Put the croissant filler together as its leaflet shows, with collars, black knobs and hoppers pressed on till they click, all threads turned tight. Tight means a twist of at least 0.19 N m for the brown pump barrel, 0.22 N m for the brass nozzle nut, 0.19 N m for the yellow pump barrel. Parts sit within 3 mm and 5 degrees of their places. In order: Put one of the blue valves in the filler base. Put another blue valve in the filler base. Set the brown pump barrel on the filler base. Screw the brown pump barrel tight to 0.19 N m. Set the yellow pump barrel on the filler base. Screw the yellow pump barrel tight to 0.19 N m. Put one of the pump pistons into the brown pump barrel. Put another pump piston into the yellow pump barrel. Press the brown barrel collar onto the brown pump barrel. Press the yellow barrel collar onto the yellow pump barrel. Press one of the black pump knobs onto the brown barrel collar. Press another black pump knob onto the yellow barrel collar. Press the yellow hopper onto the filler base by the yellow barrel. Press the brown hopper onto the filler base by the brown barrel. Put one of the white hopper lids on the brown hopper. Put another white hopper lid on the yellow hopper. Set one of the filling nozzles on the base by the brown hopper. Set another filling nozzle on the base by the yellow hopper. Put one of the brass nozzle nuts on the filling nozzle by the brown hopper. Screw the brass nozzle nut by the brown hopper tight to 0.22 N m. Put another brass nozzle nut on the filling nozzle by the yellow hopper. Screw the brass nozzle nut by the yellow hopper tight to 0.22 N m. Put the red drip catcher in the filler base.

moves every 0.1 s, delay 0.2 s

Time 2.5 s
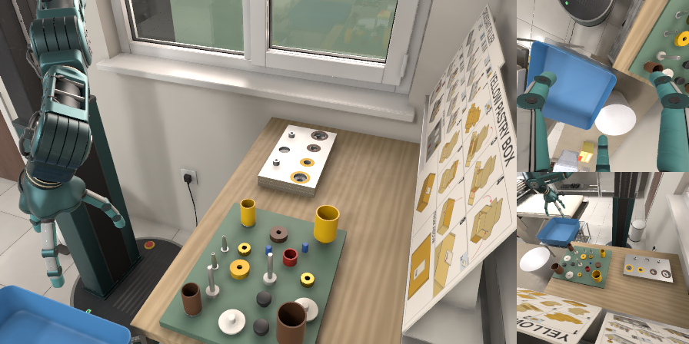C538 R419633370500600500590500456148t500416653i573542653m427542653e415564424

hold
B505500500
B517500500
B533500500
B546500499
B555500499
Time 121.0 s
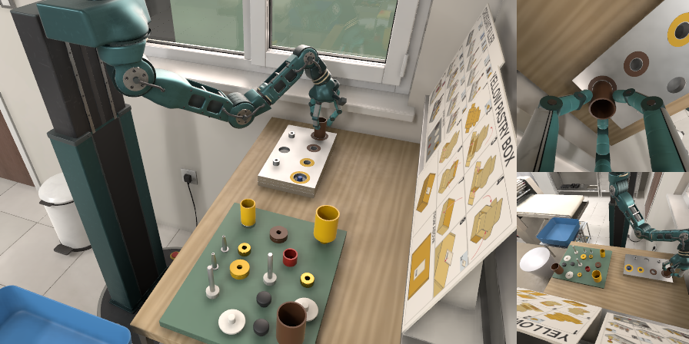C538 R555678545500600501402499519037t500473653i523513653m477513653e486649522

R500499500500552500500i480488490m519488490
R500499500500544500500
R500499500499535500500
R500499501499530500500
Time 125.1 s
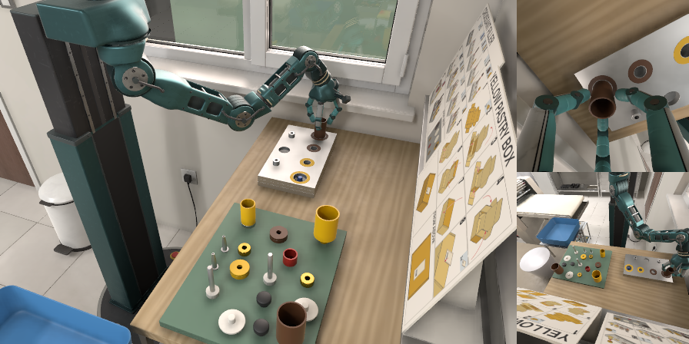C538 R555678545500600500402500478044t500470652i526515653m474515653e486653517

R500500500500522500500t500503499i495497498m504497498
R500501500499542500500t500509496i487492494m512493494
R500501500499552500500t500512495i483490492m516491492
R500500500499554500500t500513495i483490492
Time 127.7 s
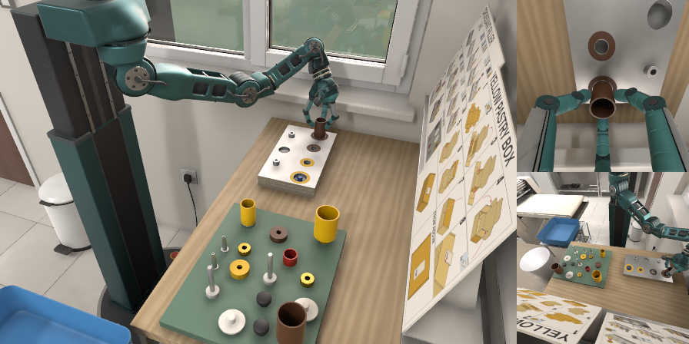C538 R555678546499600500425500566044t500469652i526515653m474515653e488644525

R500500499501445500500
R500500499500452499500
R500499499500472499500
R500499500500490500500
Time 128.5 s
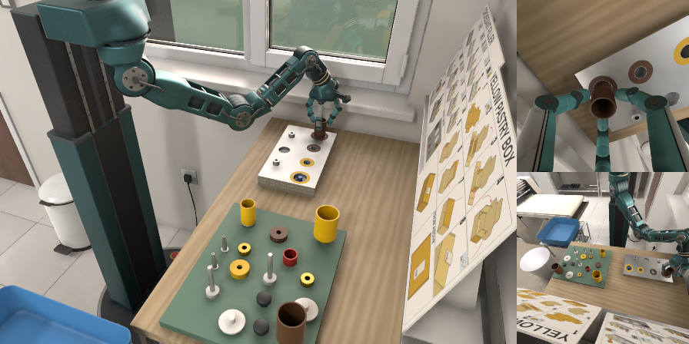C538 R555678546500600500402500478046t500469652i527516653m473515653e486652517

Rt500505500i495497500
R499501500500505500500t500505500i494497499m505497500
R499501500499523500500t500503499i495497498m504498498
R500501500500542501500t500509496i487493494m512493494
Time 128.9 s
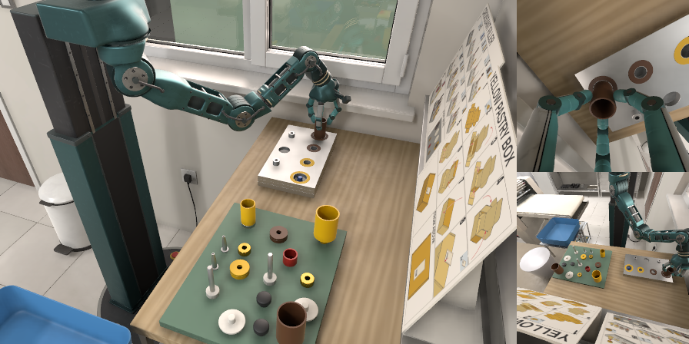C538 R555678545500600501402500479037t500473653i523513653m477514653e486653517

R500501500500552501500t500515493i481489490m519489490
R500500500499554500500t500517493i479488489m520488490
R500500500499554500500m520488490
R500499500499553500500
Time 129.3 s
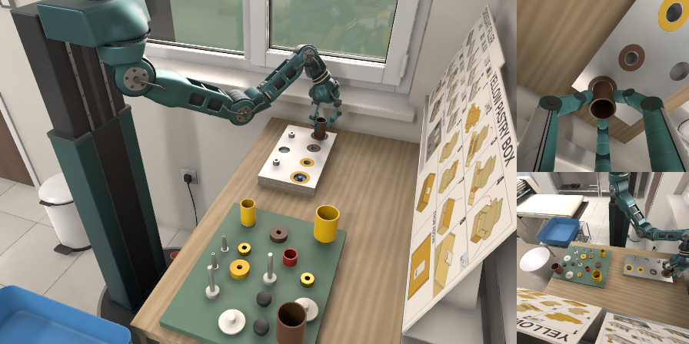C538 R555678545499600501407499537034t500474652i522512652m478513652e487646524

R500499500499544499500
R500499500500535499500
R500499500500529500500
R500499500500525500500
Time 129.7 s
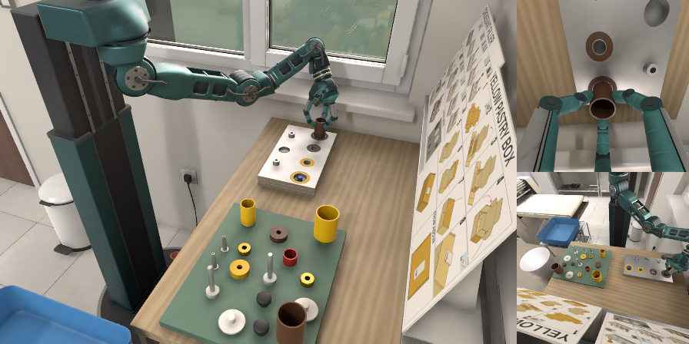C538 R555678545500600500452500588034t500474652i522512652m478512652e491632528

R500499499500515500500
hold
hold
hold
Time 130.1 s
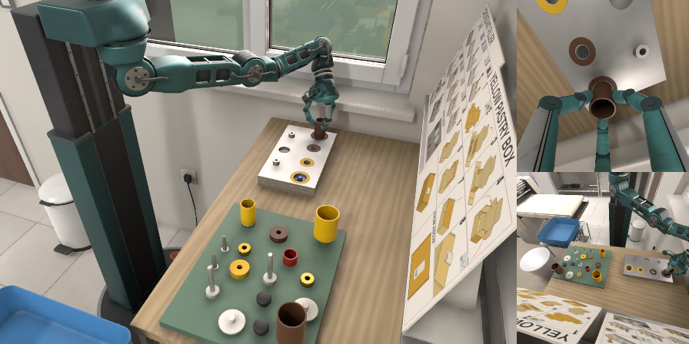C538 R555678545500600500478500598034t500474652i522512652m478512652e494621530

hold
Rt500511496i487492494m513492494
R500499500500499500500t500502499i497498499m503498499
R500499500500489500500t500499500i501500500m499500500
R500500500500478500500t500499500i501501500m499501500
R499500499500473500500t500498500i501501500m498501500
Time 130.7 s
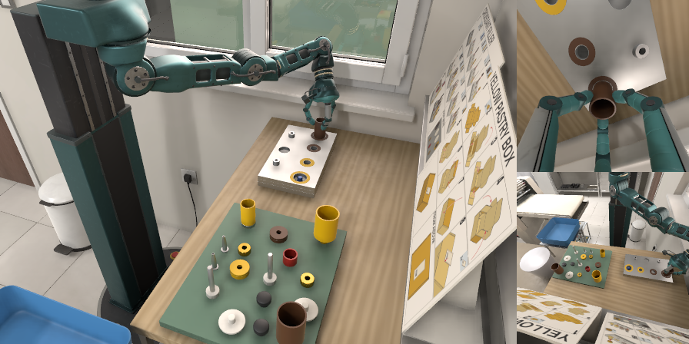C538 R555678545500600500475500597036t500473652i523513653m478513652e493624529

R499500499500469500500t500498500m498501500
R499500500501459500500t500497500i502501500m497502500
R499501500501450500500
R500500499500447500500i503502500
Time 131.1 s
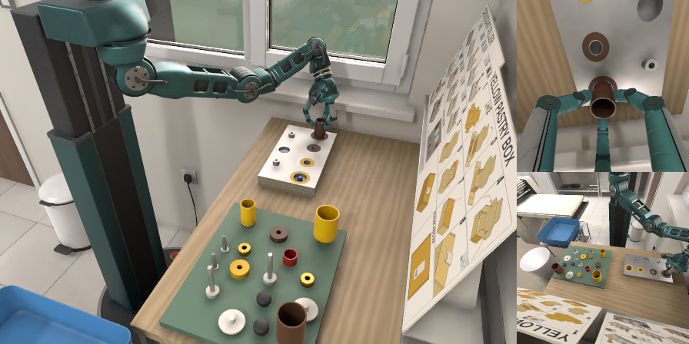C538 R555678545500600500444500583040t500471652i524514653m476514652e490636528

R500500499500446500500
R500500499500446500500
R500500499500452499500t500499500
R501499500500471499500
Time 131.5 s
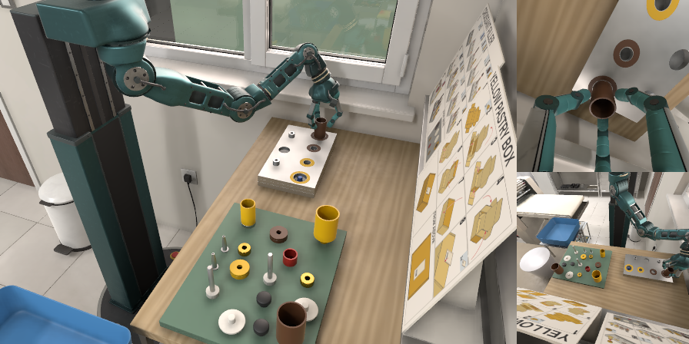C538 R555678545499600500403499523045t500469652i527515653m473515652e486649522

R500500500
hold
hold
Rt500504500i495497499m503498500
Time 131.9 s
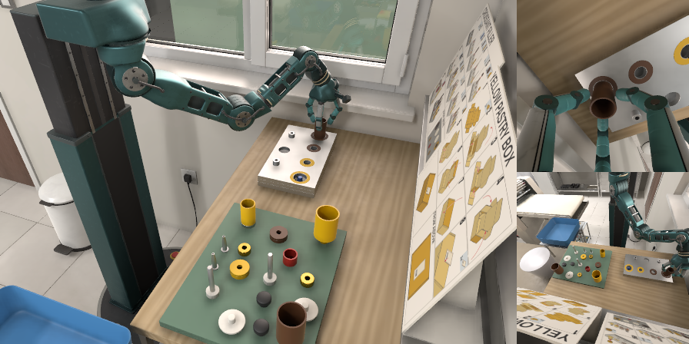C538 R555678545500600500402500478046t500469652i527516653m473515652e486653517

Rt500505500m504497500
R500500500500501500500i495497500
R500500500500505500500t500505500i496497500m504497500
R500500500500521500500t500501500i499500500m501500500
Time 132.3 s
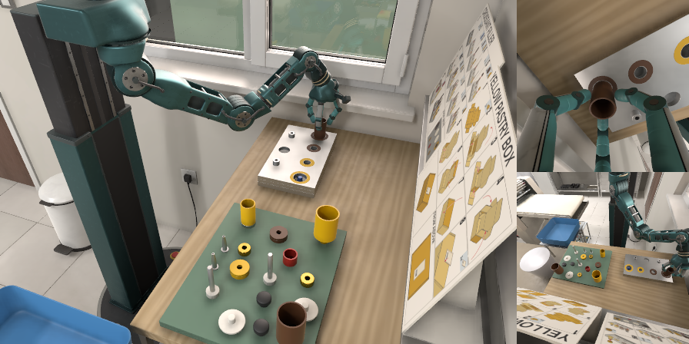C538 R555678545500600500402500479039t500472652i524514652m476514653e486653517

R499500500500538501500t500506498i492495497m508495497
R500500500500548500500t500512495i485491492m516491492
R500500500500550500500t500517493i480488489m521488489
R500499501500550500500t500517493
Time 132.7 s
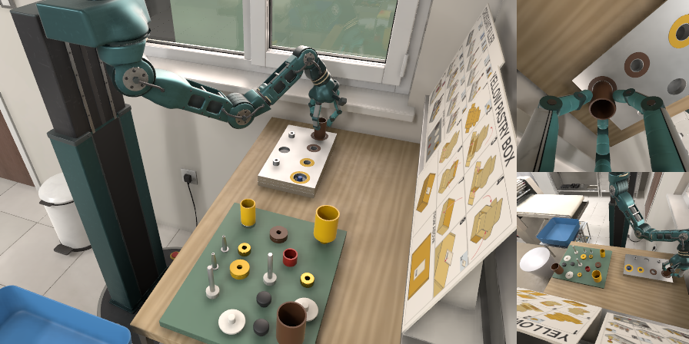C538 R555678545499600500401499516036t500473653i522513653m478513653e486649522

R501499500499550500500i482490491
R501499500499549500500
R500499500499546500500m519489490
R500499499500536499500
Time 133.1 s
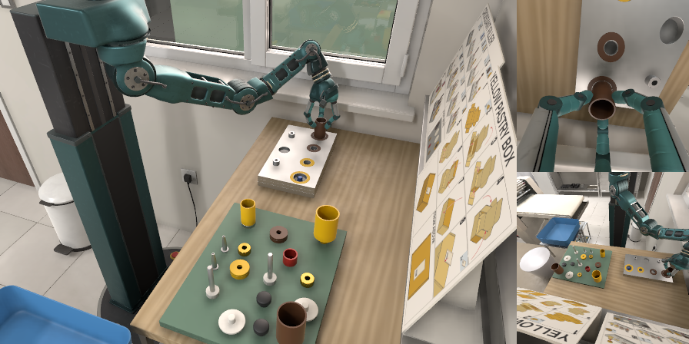C538 R555678545499600501429499570034t500474652i521512652m479512652e489641526

R500499499500523500500
R499499499500514500500
R500499499500509500500
hold
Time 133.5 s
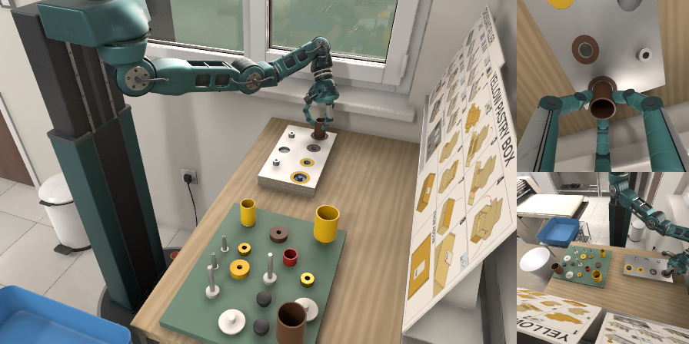C538 R555678546499600500473500596034t500474652i521512652m479512652e494624529

hold
hold
R500499499500502500500t500510496i489493495m512493495
Rt500502499i498499499m502499499
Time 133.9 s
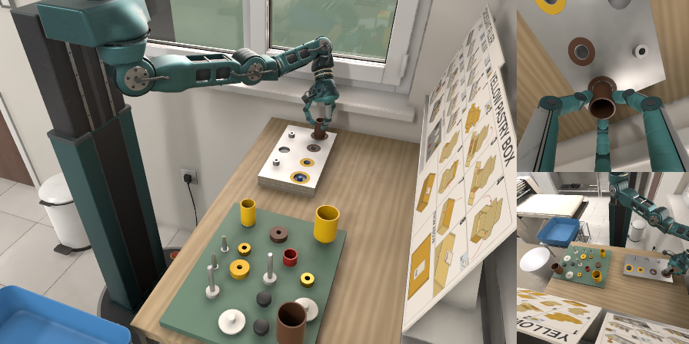C538 R555678546499600500477500597034t500474652i521512652m478513652e494621530

Rt500499500i501500500m499500500
Rt500498500i501500500m499501500
Rt500497500i501500500m499501500
Rt500497500i501501500m499501500
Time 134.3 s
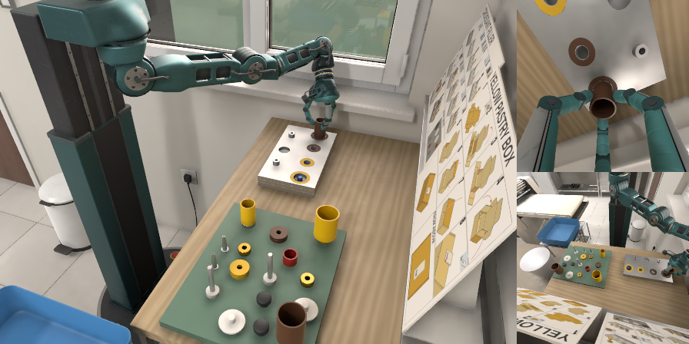C538 R555678545500600500479500598038t500473652i523514652m476514652e494620530

Rt500494500i506503500m495503500
Ri507504500m495503500
Ri505503500
R499500501i502501500
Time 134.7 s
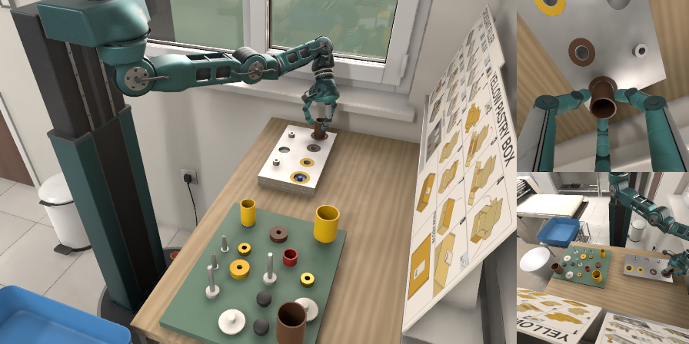C538 R555678545500600500479500598048t500467652i528516652m473516652e494620530

hold
hold
hold
hold
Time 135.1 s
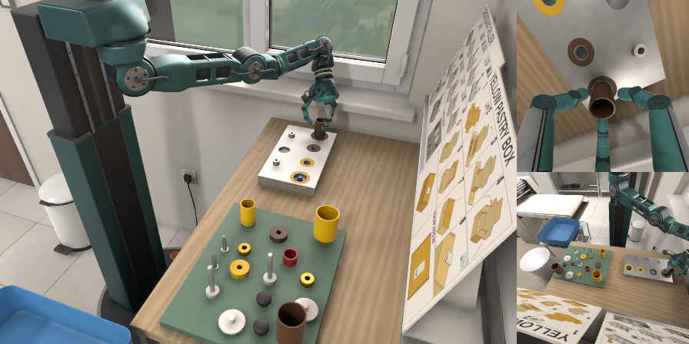C538 R555678546499600500479500598052t500466652i530517653m471517652e494620530

R500498500
R500493500e500495500
R500487500e500489500
R500482500e500485499
R500479499e500484499
R500479499e500483499
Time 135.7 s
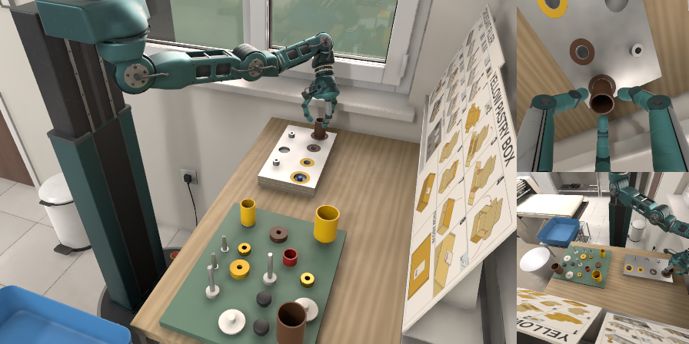C538 R555673546499600500479500598052t500466652i530517653m471517652e494616530

R500481500e499481499
R500480500e499480499
R500479500e500480500
R500482500e499482499
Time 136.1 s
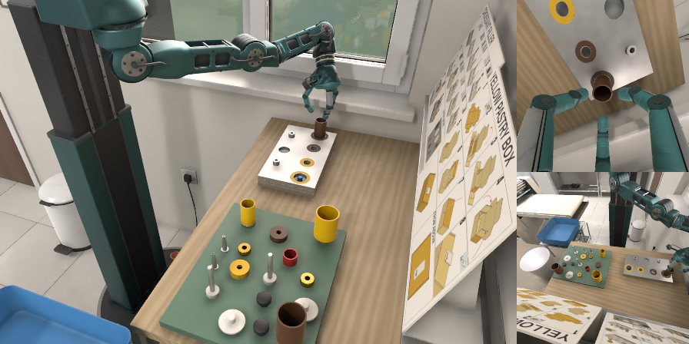C538 R555665546500600500479500598052t500466652i530517653m471517652e494610530

R500484500e499483499
R500484500e499484499
R500483500e499483499
R500482500e499482499
